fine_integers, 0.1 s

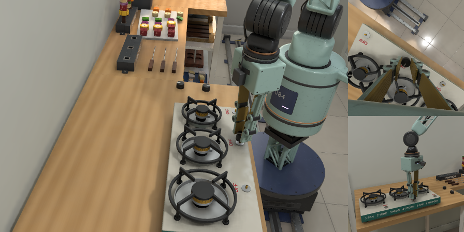R 708 228 107, -1 0 -100, 27 96 0, 29. Base. Camera 1414 718 743, -54 -61 -59, -78 62 7
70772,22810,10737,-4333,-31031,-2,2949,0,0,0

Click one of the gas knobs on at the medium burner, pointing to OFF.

70831,22830,10406,-4228,-31146,-34,2136,10,1,0
